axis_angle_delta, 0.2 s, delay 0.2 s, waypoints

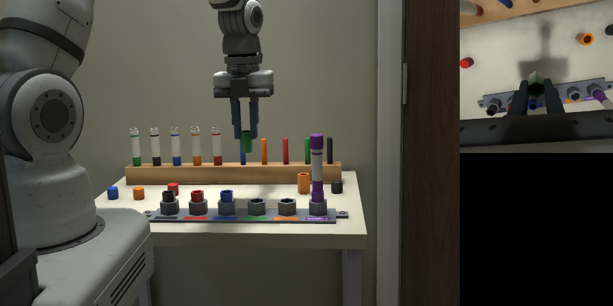R 493 -218 140, 0 0 -100, -9 -100 0, 21. Base. Camera -590 -374 353, 96 17 -23, 16 -99 -5

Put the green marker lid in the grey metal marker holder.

position: -5.0 -1.4 -2.0; rotation: -0.16 0.16 0.97 2.1; gripper: 1.7
base: 0.0 0.0 0.0
